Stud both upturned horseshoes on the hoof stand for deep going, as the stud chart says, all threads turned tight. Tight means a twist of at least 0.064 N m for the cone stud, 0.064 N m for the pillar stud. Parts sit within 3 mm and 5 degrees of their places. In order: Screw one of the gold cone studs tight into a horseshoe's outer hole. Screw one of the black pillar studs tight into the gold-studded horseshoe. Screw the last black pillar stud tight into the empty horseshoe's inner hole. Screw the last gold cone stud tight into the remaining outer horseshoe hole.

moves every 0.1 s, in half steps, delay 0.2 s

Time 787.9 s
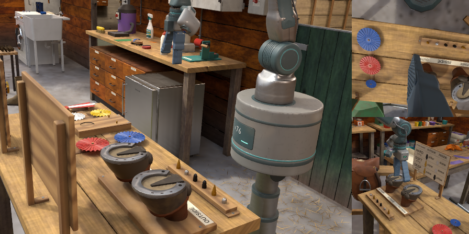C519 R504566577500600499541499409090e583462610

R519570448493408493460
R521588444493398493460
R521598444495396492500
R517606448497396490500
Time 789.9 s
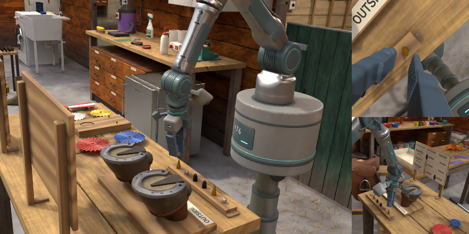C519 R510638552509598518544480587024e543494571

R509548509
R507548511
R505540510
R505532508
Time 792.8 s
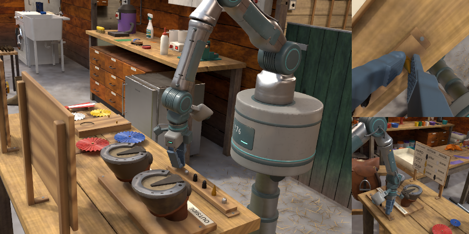C519 R511650554509598518545480587010e538501568

R494414501
R490396497
R479386490
R466386483
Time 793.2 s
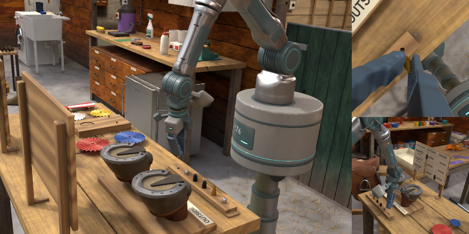C519 R510634553509598517545480587010e545491574

R449396475
R432410466502500500500
R413432456
R403456449
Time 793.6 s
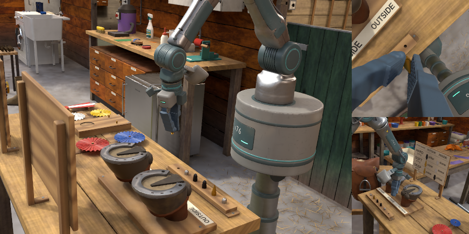C519 R501612548510598518545480587010e550485578

R396480446
R398496445
R413508454
R432518464
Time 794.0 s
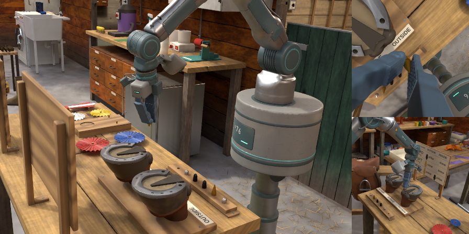C519 R480606537511598518545479587010e540496573

R458522480
R477524490498498502500
R492514499
hold
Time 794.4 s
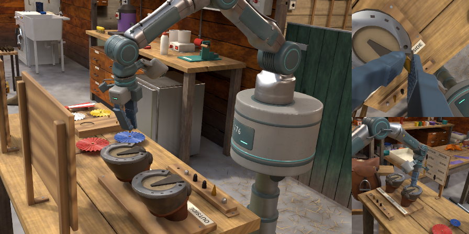C519 R470611531510598518544479587010e533506569

hold
R503512508
R505524514502498500500
R505532516
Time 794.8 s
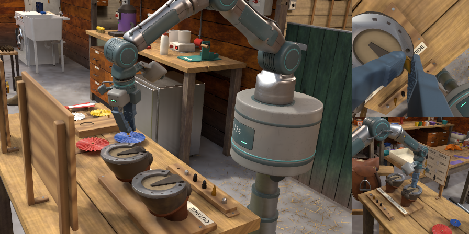C519 R470612531509598518544480587010e533506569

R505528514
R505522510
R503514506
R502510504
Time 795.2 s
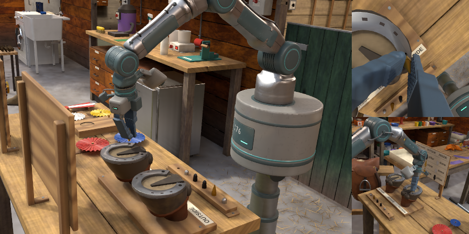C519 R470619533509598519543479588010e532508569

R502506502
R502502502
hold
hold
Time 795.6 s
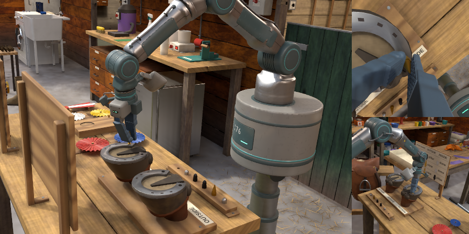C519 R470621534509598519543479588010e531509569

R504498502500524500500
R504496500500550500500
R506498499500582500500
R508496497498606500500
R506496495498618502500
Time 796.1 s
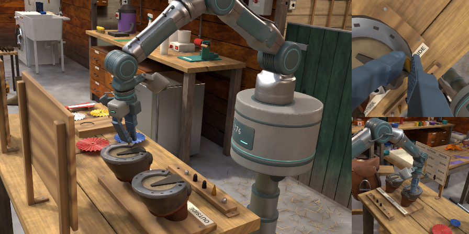C519 R471621533514598516563479575010e530510570

R506496495500618502500
R503496494500618500500
R501496494500620500500
R499496494500620502500
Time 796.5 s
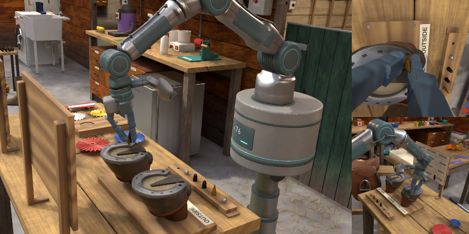C519 R471621532521598501598479504010e528509574

R498496496500620502500
R498496496500620502500
R496496498500620502500
R496496500500618502500
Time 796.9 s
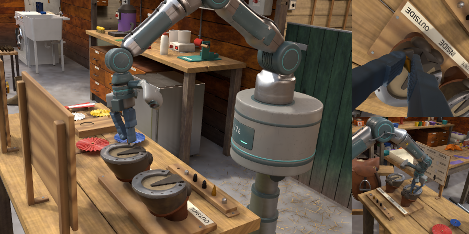C519 R470621530515598485567479429010e530503578

R494496501500618502500
R496496502500614502500
R496496504500610502500
R497496506500606500500
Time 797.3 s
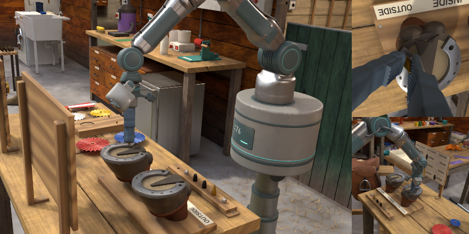C519 R469621530498598479490479403010e535497580

R499496506500602500500
R499496506500600500500
R501496508500598500500
R501496508500600500500
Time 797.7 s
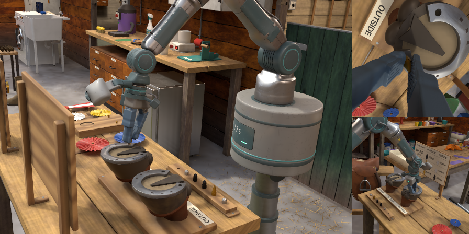C519 R467621531484598486426479436010e538495577

R503496508500602500500
R503496508500606500500
R505496508500592500500
R505496506500572500512
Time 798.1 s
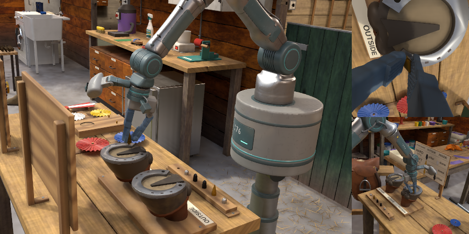C519 R467621532479598500402479501010e540496573

R503496506500542500500
R498494504500518500500
R498496504
hold
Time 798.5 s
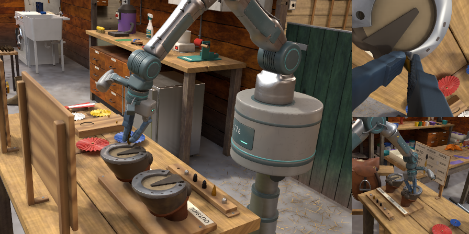C519 R467621533481598509412479543022e539498571

hold
hold
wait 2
R500496500500476498500
R498498498498448496500
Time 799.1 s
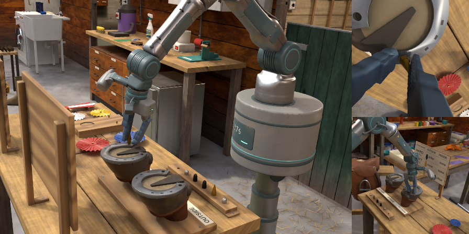C519 R467621533482598509412479543022e539498571

R498498496497422492500
R500498496499406490500
R501496492501394488500
R505498491503386488500
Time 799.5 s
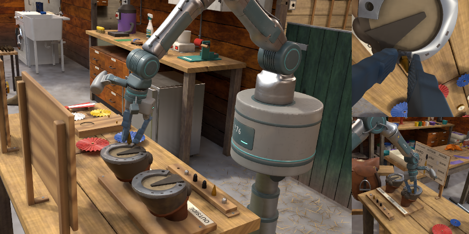C519 R466621532483599502402483505022e538497574

R507498491505382487500
R509498493507380489500
R512498495509378491500
R514498497511378493500
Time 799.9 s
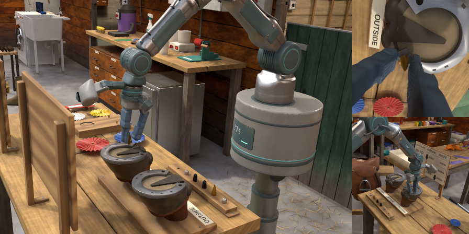C519 R467621530494600495428492431022e535500575

R514498499510378497500
R512498501504378498500
R513498507502378498500
R511498509500378498500
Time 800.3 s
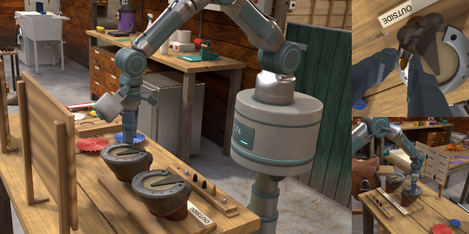C519 R469621529499600500506500400022e535501573

R509498509500378498500
R507496511500378498500
R505496512500378500500
R505496512500378500500
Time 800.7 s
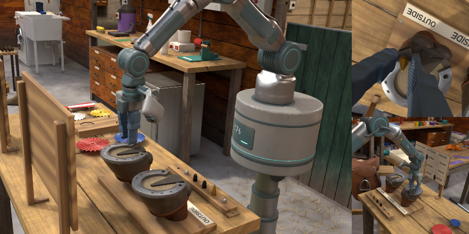C519 R471621530500600500581500441022e535500573

R503498512502378500500
R501498514502378498500
R497498512502378498500
R495498511500378498500
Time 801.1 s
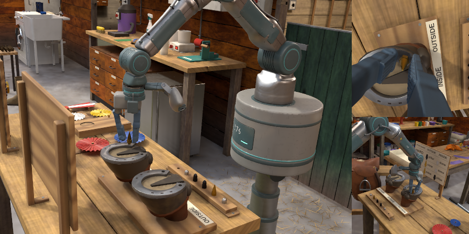C519 R472621532499600500597501524022e535499574

R495498509500378500500
R493496507500378500500
R492496505502394500500
R494498501502418500487
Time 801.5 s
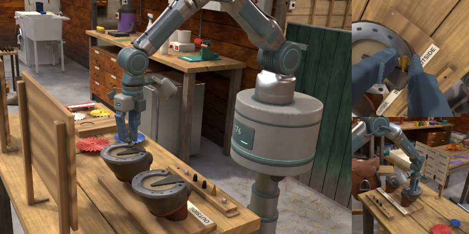C519 R470621534500600500543500590022e535500575

R498498498500450502500
R500496498500478502500
R502496500
hold
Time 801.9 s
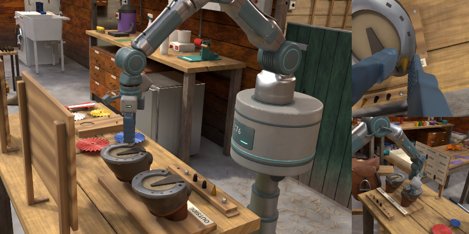C519 R469621534500600500493500600015e534500575

hold
R502496502498500500497
R502496502498500500497
R502496502498500500497
R502496502500500500504
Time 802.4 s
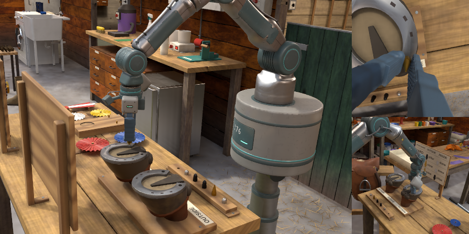C519 R469621534500600500493500600012e534500575

hold
hold
hold
hold
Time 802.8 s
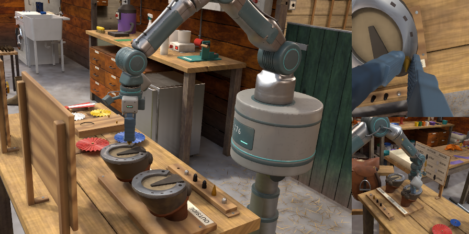C519 R469621534500600501493499600011e534500575

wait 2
R504496502498524500500
R504496502498554500500
R506496501498586500500
R508496499498606500500
R508496499498618500500
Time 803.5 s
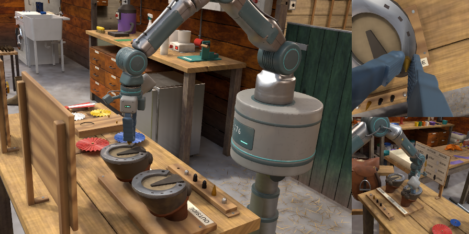C519 R469621533500600501518499598011e534500575

R508496497498622500500
R506496497498622500500
R504496496498622502500
R504496496498622502500
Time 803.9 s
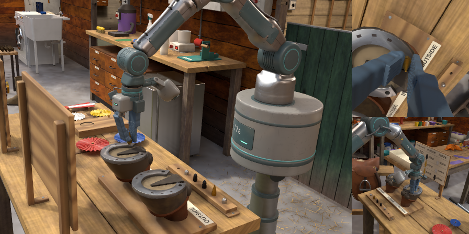C519 R470621533500600501585499552011e535500574

R502496496498622502500
R500496496496622502500
R500496496498622502500
R498496498498622502500
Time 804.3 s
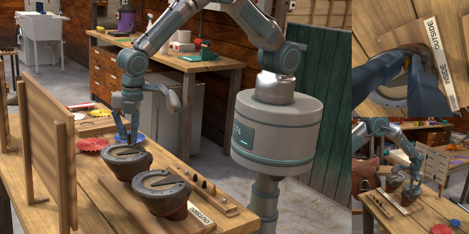C519 R471621531501600501595500468012e535501573

R498496498500622502500
R496496500500622502500
R496496500500622504500
R496496502500622504500
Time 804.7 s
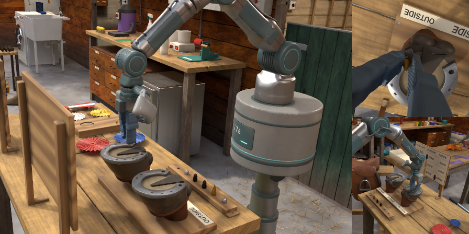C519 R470621530501600500536500407012e534502573

R496496504500622502500
R497496506500622502500
R499496506500622502500
R499496508502622500500
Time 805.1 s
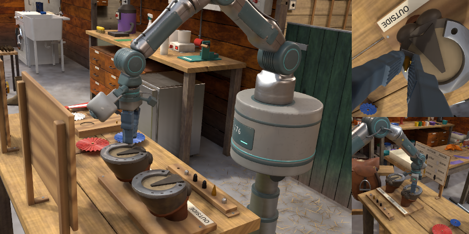C519 R468621530500600499451499413012e534502574

R501496508502622500500
R501496508502622500500
R503496508500618500500
R503496508500598500500
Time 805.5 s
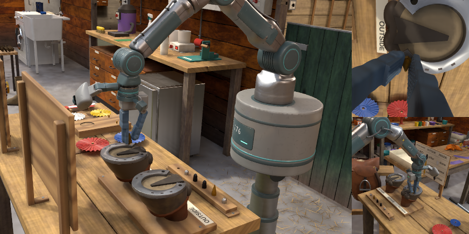C519 R467621532500600500402500481012e533502574

R503496506500572500511
R500496504500538500500
R500496504500514498500
hold
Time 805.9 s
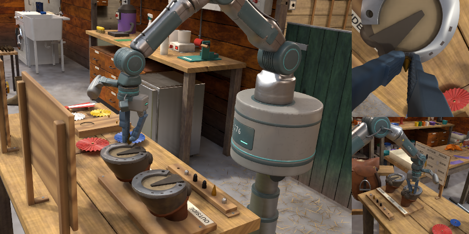C519 R467621533499600500410499543021e534501575

R500498504
hold
hold
hold
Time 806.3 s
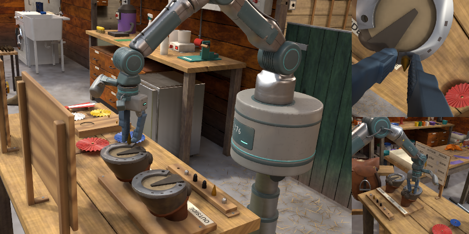C519 R467621533500600500411500545023e533502575

hold
R500498500502476500500
R498498498502450500500
R497498494500420500500
R499498492498400500500
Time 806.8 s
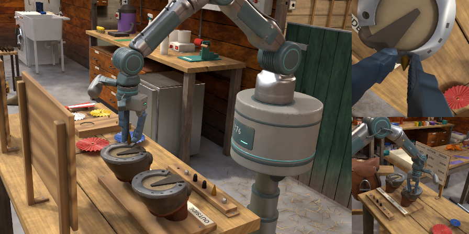C519 R467621533500600501405500530023e533502574

R503496492500388500500
R505496491500384500500
R507496491500384500500
R507498493500384500500
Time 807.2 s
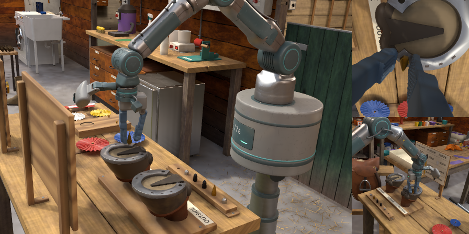C519 R467621531500600501410500456023e533503573

R510498497500386498500
R510498499500386498500
R510496501498386498500
R512496501498384498500
